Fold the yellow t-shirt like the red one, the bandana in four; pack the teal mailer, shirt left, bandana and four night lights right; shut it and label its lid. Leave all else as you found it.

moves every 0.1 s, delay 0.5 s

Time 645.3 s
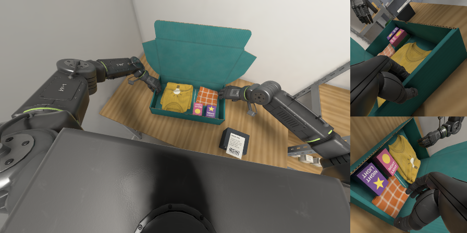C565 R569631336524590536407510536049t512509604i518570605m503570605r490570602l477572592e619583251 L469656364504600498406504533004t513468604i518450606m504451604r489453603l476455592e424573318

Lt500501500i500499500m500499500r500499500l500499500
Lt500501500i500498500m500498500r500498500l500498500
Lt500501500i500498500m500497500r500497500l500497500
Lt500502500i500497500m500497500r500497500l500496500
Lt499509499i500493499m500492500r500490500l500489500
Lm500492501r500490500
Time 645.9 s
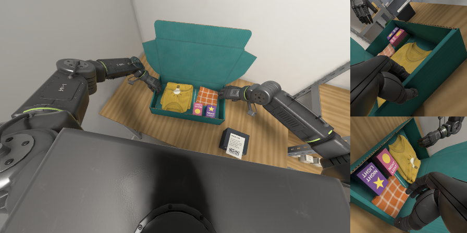C565 R569631336524590536407510536049t512509604i518570605m503570605r490570602l477572592e619583250 L469656364504600499406504533006t513469605i518450606m504451604r489454603l477455592e423573318

Lt500507500m500495501l500493500
Li500498500l500495500
L499498499m500499500
R500499499500500501500 L499496499r501499499
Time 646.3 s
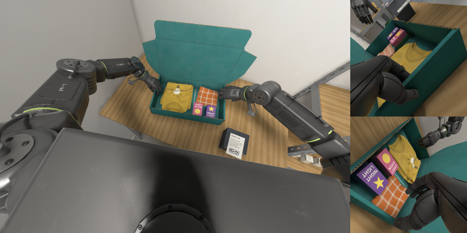C565 R569631336524590536407510536049t512509604i518570605m503570605r490570602l477572592e619583250 L469656364504600499406504533011t513472605i518447606m504449604r489451603l477452592e423573318

R501499500500501502500 L500492499t500501500i500498500m500498500r501498499l500498500
R503498500499502503500 L500487499
R504497501499503504500l500499500 L500482499t500503500i500497500m500497500r500497500l501496500
R506496501499504506500 L500476499
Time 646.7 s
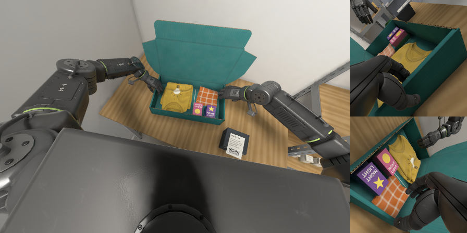C565 R569631336524590536407510536049t512509604i518570605m503570605r490570602l477572592e619583250 L469656364504600499406504533026t513480604i518441605m504441605r489441603l476441592e423573318

R507496502498505508500 L500475498499499499500t500503500i500498500m500498500r500498500l500497500
R509496503498506510500 L499475499498497498500
R510496503497507511500 L499479499496494497500i500499500m500499500r500499500
R511495504497508513500 L498481500495490495500t500501500i500499500
